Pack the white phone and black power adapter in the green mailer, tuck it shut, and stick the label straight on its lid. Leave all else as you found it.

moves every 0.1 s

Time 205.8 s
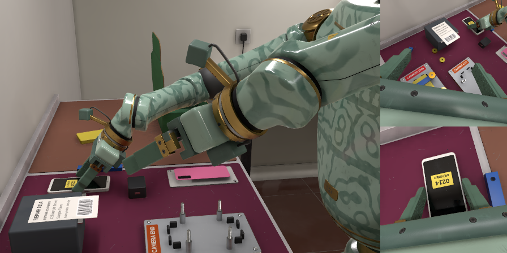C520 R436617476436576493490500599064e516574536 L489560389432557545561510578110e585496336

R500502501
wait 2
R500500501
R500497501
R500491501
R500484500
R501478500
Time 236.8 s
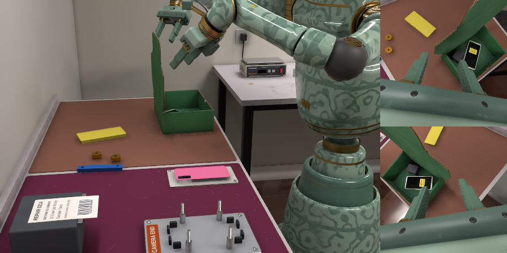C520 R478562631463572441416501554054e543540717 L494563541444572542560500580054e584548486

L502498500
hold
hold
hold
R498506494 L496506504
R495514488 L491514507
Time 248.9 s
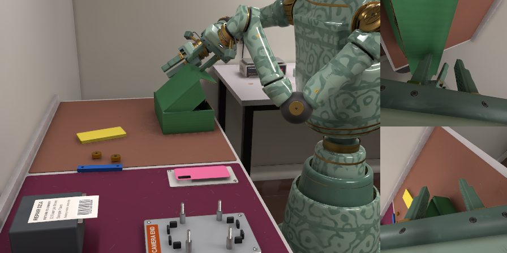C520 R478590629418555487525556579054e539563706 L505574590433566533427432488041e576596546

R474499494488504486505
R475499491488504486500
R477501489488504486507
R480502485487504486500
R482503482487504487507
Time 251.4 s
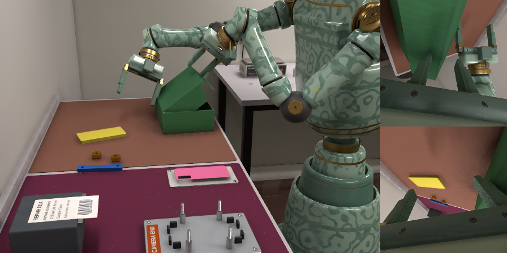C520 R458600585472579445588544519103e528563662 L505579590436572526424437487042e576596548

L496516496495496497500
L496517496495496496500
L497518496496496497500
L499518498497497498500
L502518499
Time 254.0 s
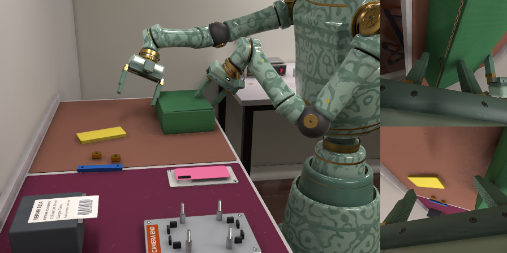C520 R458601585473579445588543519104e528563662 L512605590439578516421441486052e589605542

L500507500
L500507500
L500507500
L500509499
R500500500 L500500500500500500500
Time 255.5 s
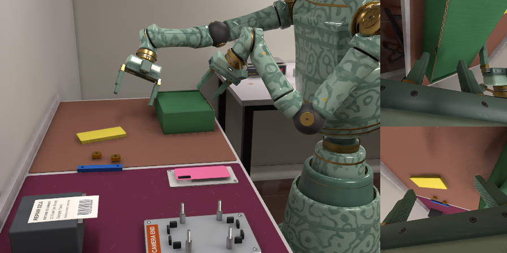C520 R456601584473579445588543519105e528562659 L514595589439578516421441486051e587604546

L502469484
L500476483
L500484488
L500492494
L500497498
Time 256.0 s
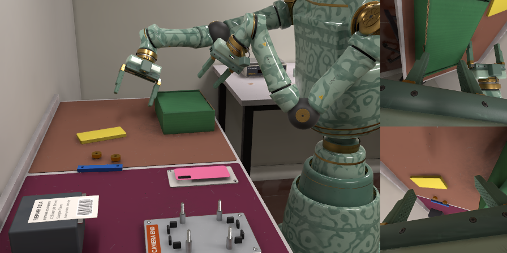C520 R456601584473579445588543519105e528562659 L514586583439578516420441486051e583602551

hold
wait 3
B500501499
R501500500500499500500 B501503498
R501500501 B501504497
B501505497
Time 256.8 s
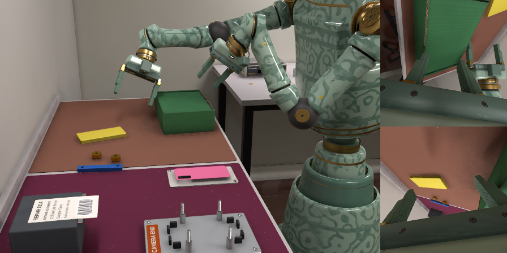C520 R456601584473579445588543519105e528562659 L514586583440578516420441487051e583602550

R501499501 B501506497
R501499502500499500500 B501507496
R501499502 B501508495
R501499502500499500500 B502509494
R501499502500499500500 B502510493
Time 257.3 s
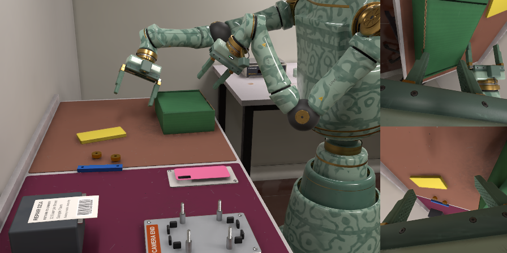C520 R456601584473579445588543519105e529562657 L514586581440578517420441488051e582602547

R501500502500498500500 B502511493
R501500503 B502512492
R502499502500498500500 B502512492
R502499502500498500500 B503513491
R501499503500498500500 B503514491
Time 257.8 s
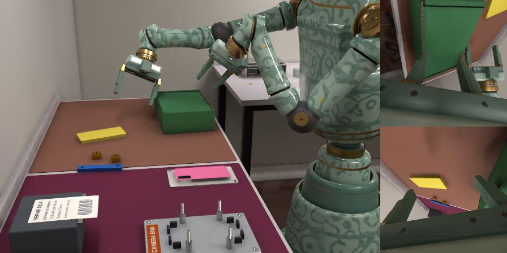C520 R456601585473579445588543519105e530562655 L513586578440578519420441490051e581602542

R501500503500498500500 B503514491
R502500503500498500500 B503515490
R502499503500498500500 B503516490
R501499503500498500500 B503516489
R501499503500498500500 B503516489
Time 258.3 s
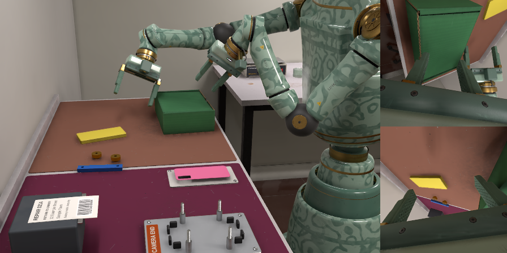C520 R456601584473579445588543519105e532562652 L512586574441578521420441493051e579602536

R501500504500498500500 B503517489
R502500504500498500500 B503518489
R502499503500498500500 B504518489
R502499503500498500500 B504517489
R501500504500498500500 B503517489
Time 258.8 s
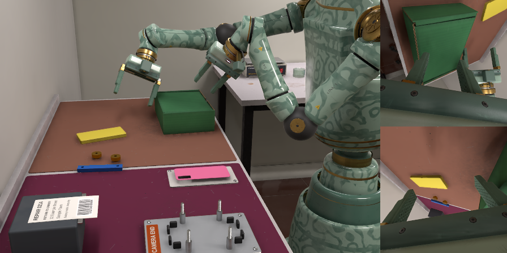C520 R456600584473579445588543519105e535562648 L511586570442578523419441496051e576602530

R502500504500497500500 B503517488
R502499503 B503517488
R501500503500498500500 B504518489
R501500504500498500500 B504518489
R502499503500497500500 B504517489
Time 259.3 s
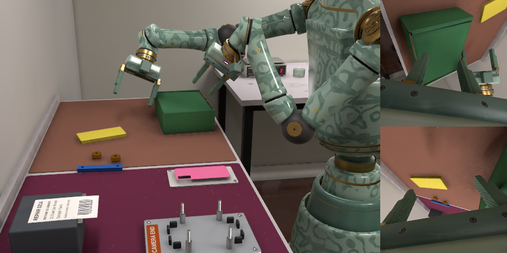C520 R456601585473579445588543518105e537562644 L510586566443578526419441500051e573602523

R502499503 B503516489
R502499504500498500500 B503516489
R502499503500498500500 B503516490
R501499503500498500500 B503515491
R501500503500498500500 B502514491
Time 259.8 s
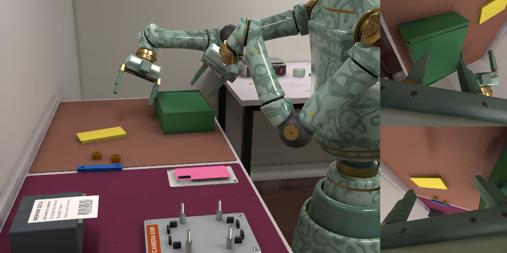C520 R456601584473579445588543519105e538562639 L509586562444578528419441503051e570602517

R501500503 B502514491
R502500503500498500500 B503513491
R501499502 B503512492
R501500503500499500500 B502512492
R501499502500499500500 B502511493
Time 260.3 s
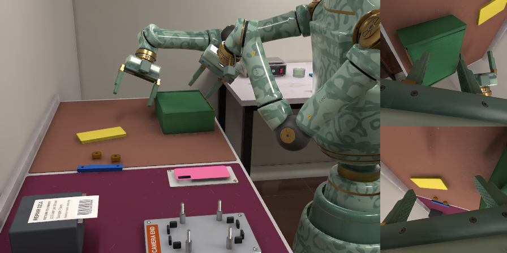C520 R456601585473579445588543518105e540562636 L507587560445578530419441505051e567602512

R502499502500498500500 B502510494
B502508495
R501500502500499500500 B501508495
B501507495
R501499501 B501506496
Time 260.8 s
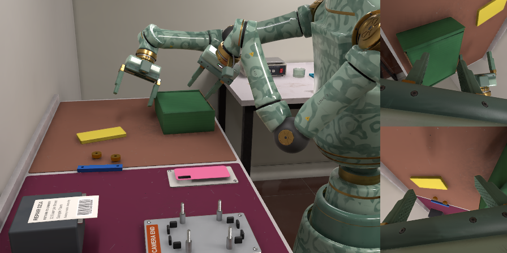C520 R456601585473579445588543518105e540562634 L507586558446578531419441507051e565602509

R501499501500499500500 B501504497
B501504498
B501503498
hold
hold
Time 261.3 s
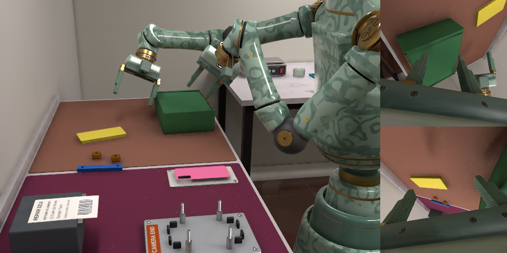C520 R456601585473579445588543519105e541562633 L506586557446578531420441507051e565602508

hold
L498500491
L495501480500499501500
L491502467500498502500
L488502457500497503500
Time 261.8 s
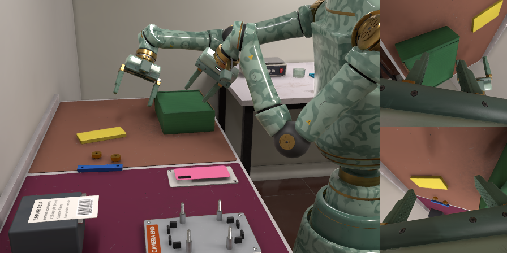C520 R456601585473579445588543519105e541562633 L504587550444577530420440506051e565603502

L486502450500497503500
L485502446500497503500e505504462
L484503446500497503500e507503464
L485503446500497503496e508502465
L485503446499497503500e509501466
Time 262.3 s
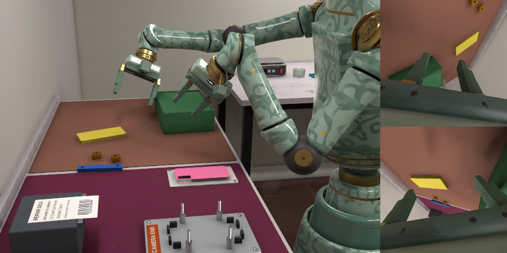C520 R456601585473579445588543518105e541562633 L496588522439574528424436502048e567605483

L485503446499497503500e510500469
L485503447500497503500e510499472
L485503447500497503500e510498474
L485503446500497503500e510497476
L485503447500497503500e509497479
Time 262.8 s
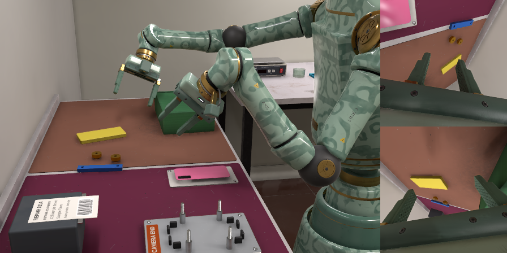C520 R456601585473579445588543519105e541562633 L488590497434571524427432499047e572604468

L485503446500497503500e507496481
L485502447499497503493e505495483
L485502447499496504500e504494485
L486503448500496504500e502494486
L485503446500497503500e499493487
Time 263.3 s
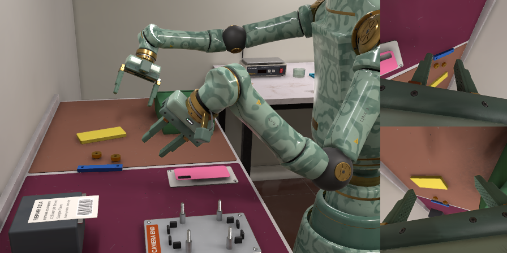C520 R456601585473579445588543519105e541562632 L479592466428567520431428495040e575601459

L485503446500497503500e496491487
L485502448499497503500e495489488
L485503448499497503500e494488488
L485502447500497503500e491485488
L485504450500497503500
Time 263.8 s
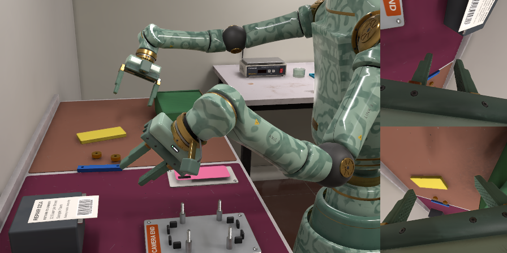C520 R456601585473579445588543518105e541562633 L472593441425563517435424493040e571595452

L484507460499497503500
L483511472
L484513485
L486513494500499500500
L492508500
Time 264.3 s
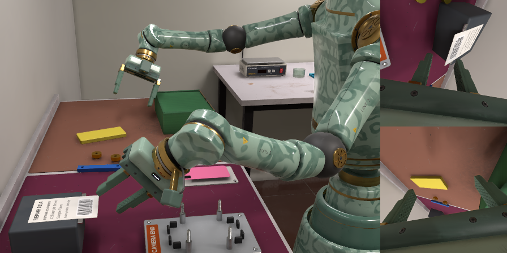C520 R456601585473579445588543519105e541562633 L463599424422561514438422491040e566588450

hold
hold
L500500501
L500500501
L498499499
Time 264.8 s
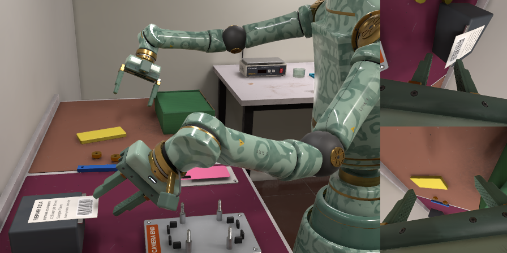C520 R456601585473579445588543519105e541562633 L462600425422561514438422490040e565588451

L495498495
L490497493
L487498495
L487496497
L490494499
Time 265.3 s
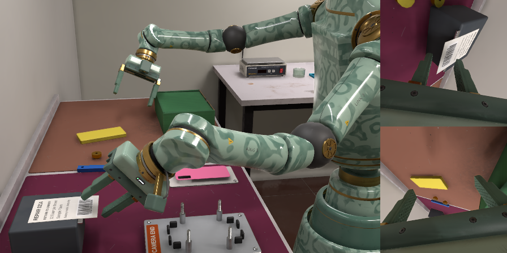C520 R456601585473579445588543519105e541562633 L457599422422561514438423490040e560582450

L495493499
hold
hold
hold
L500499500500500500480
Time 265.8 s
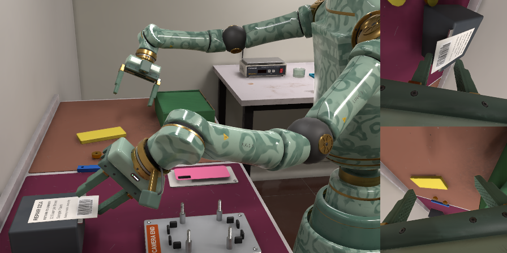C520 R456601585473579445588543519105e541562633 L455597422422561514438422490040e559581450

hold
L500499500
hold
L501499500500500501480
hold
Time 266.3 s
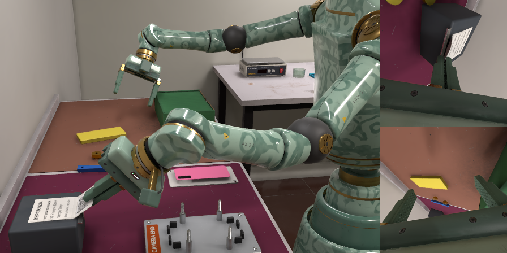C520 R456601585473579445588543518105e541562633 L455596422421559514439421490000e559581450

L501503500500500499500
hold
L502502501
L502496501
L504488501500500499500
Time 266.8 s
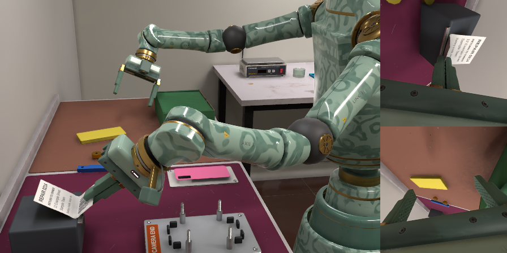C520 R456601585473579445588543519105e540562633 L455595422421560514438422490000e559581450

L505480501500500502500
L508477501499500505500
L510475501499500508500e509511501
L512474501498500510500
L512474502498500511500
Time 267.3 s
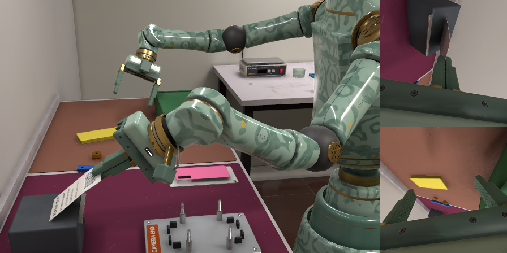C520 R456601585473579445588543519105e541562633 L460583423414550512449415492000e563585450

L510477502498500511500
L508482502499501509500
L505489501500501506500
L503495500500500502500
hold
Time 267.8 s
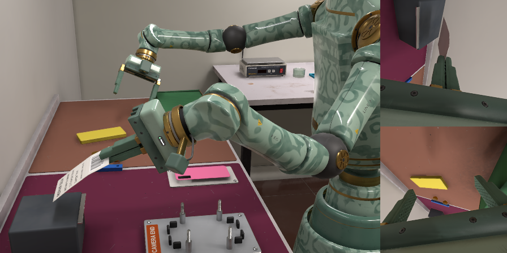C520 R456601585473579445588543519105e541562632 L463576423410541512458409494000e567589450

hold
hold
hold
hold
L500499500e508497488
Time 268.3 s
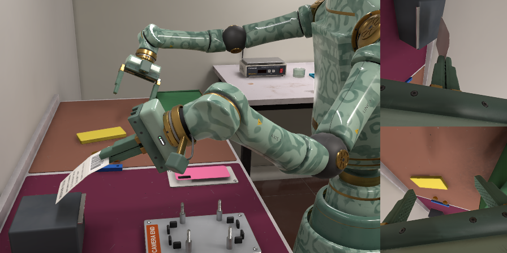C520 R456601585473579445588543519105e541562633 L463576423410541512458409494000e567589450

Le518492475
Le523487469
Le522483470
Le520480472
Le519477474
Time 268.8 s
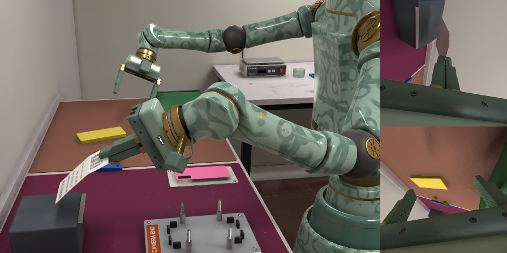C520 R456601585473579445588543519105e540562633 L462576424410541512458409494000e576581436

L501500499e517474476
L502499499e514473478
L502499501e512474481
L503499509e510484488
L506500518
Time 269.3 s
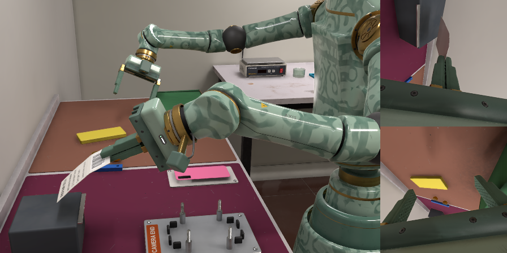C520 R456601585473579445588543519105e540562633 L463576426410541512458409494000e583569425

L509500532500500500500
L512500543
L514500551
L514500553500500500500
L514500554e499519510
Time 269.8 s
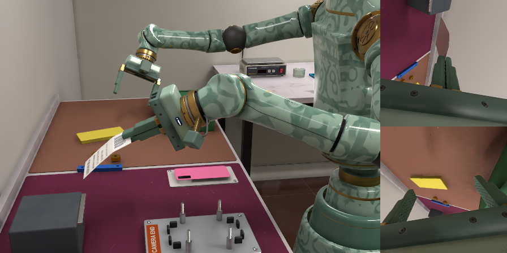C520 R456601585473579445588543519105e540562633 L470577450410541512458409494000e587572425

L514500553e495523514
L514500554
L514500554
L514500554
L513500553500500501500
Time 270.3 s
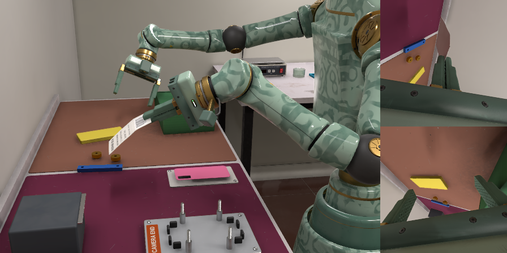C520 R456601585473579445588543519105e540562633 L477577477410541512458409494000e583583433

L514500554
L514500555500500500500e481525534
L514500555e480524539
L514500553
L514500553
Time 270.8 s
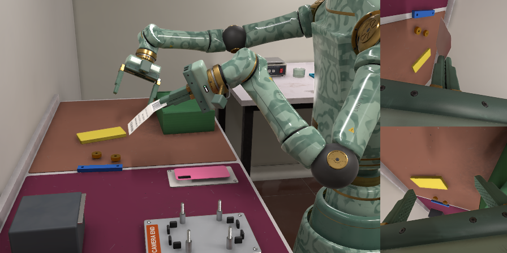C520 R456601585473579445588543519105e541562633 L484578505409541511458409493000e573595451

L515501554
L514500555
L515500554
L515500554
L515500554
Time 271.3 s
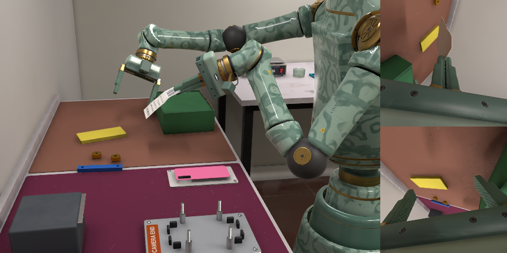C520 R456601585473579445588543519105e541562632 L492578534409541512458409493000e567603477

L514501554
L514501553
L515500554
L515500554500500501500
L515500553e497492539
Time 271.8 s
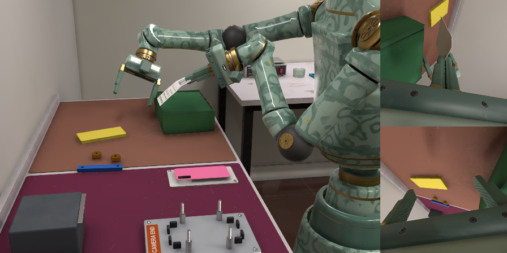C520 R456601585473579445588543519105e541562632 L499579562409541511459409493000e567604502

L515500553e496489538
L514500552e499489539
L513503551e503489538
L509510540e503492525
L504517526
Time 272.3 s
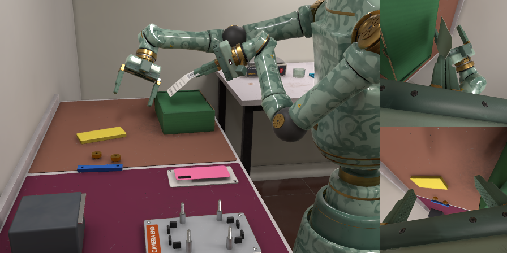C520 R456601585473579445588543518105e540562633 L505581585409541511459409493000e567599520

L500523512
L499525504
L502524500
L506520500
L507517500
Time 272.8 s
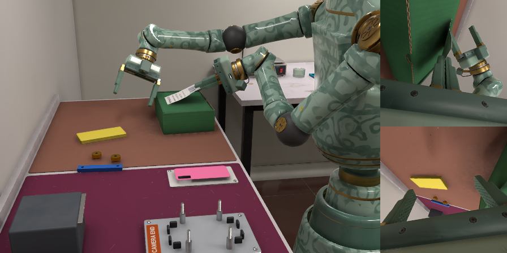C520 R456601585473579445588543519105e540562633 L506593588409541511459409493000e568601518

L506516501
L505515501
L504512500
L502505500
L500498499500500500514
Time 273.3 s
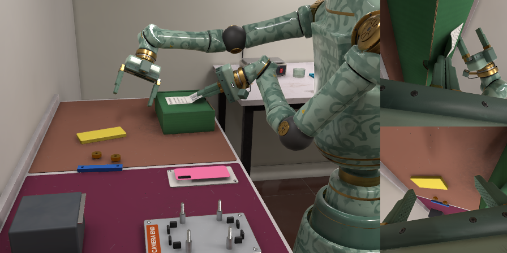C520 R456601585473579445588543519105e540562633 L508599589409541512459409493000e570603516

L500495499
hold
L500499500
hold
hold
hold
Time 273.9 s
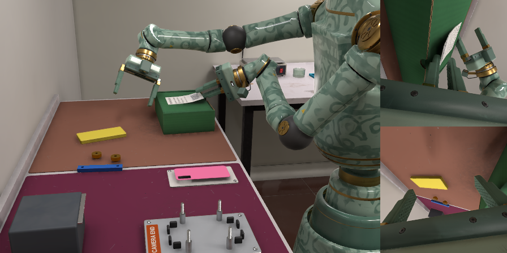C520 R456601585473579445588543519105e540562633 L507598588409541511458409493014e570603516

Le490494497
Le478487493
Le471481491
Le470478492
Le470475493
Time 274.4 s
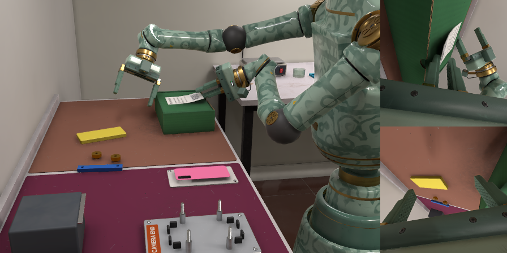C520 R456601585473579445588543519105e541562633 L507598589409540511459409493014e559596513

R501499500 L502499500e475477496
R503499500 L508499501e489489500
R506499501 L515499503e503501505
R507499501 L520499504500500498500e510508508
R506499501 L518498504501499496500e511508509
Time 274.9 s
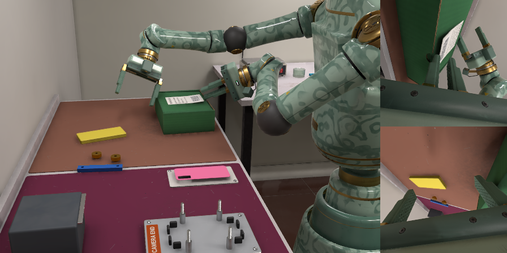C520 R457601585473579445588543518105e542563635 L513598589410541511458410493014e555592513

L507497504502500492500e506502508
L497496503502500488500e498495506
L492495502502500485500e496493507
L491495502502500485505e497494508
L489494502502500488500
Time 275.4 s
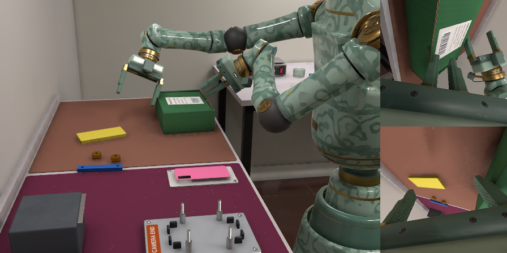C520 R458601585473579445588543518105e542564636 L512596591420559513440421490019e556591517

L486495500502499491511
L482496498501500494500
L481499497500500498500
L486504497
L493508498
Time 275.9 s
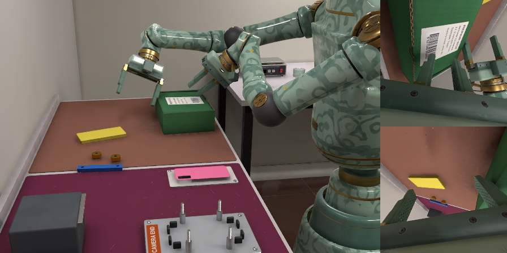C520 R458601585473579445588543519105e542564636 L504596590426566513433427489030e552587517

L498506499
hold
hold
hold
L499500499
L496500499
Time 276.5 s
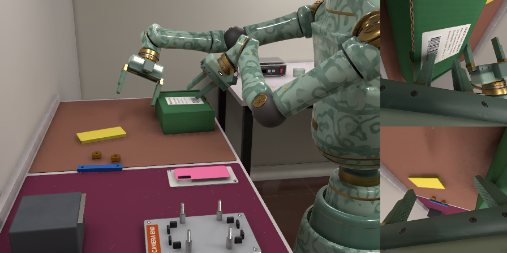C520 R458601585473579445588543519105e542564636 L503598590426566513433427489030e552587516

L492501498
L489501498
L486501497
L482501496
L480501496
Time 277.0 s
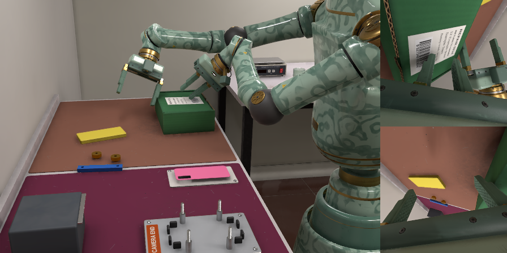C520 R458600585473579445588543519105e542564636 L497598589426566513433427489030e549584514

L479502496
L479502496
L478502495
L478502495500500500500
L477502496
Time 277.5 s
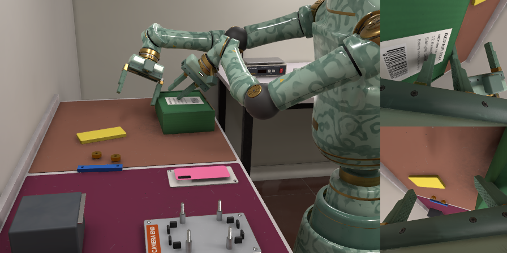C520 R458600585473579445588543519105e542564636 L488597588426566513433427489030e546580513

L479502496
L480502496
L486502497
hold
hold
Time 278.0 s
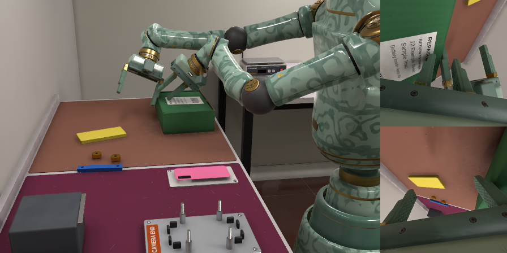C520 R458600585473579445588543519105e542564636 L480597586427567513432427489030e544577513

hold
R499499501 L499500500
R496494503 L501493500
R492487506 L503485500500500501504
R491477511 L509474496498502501500
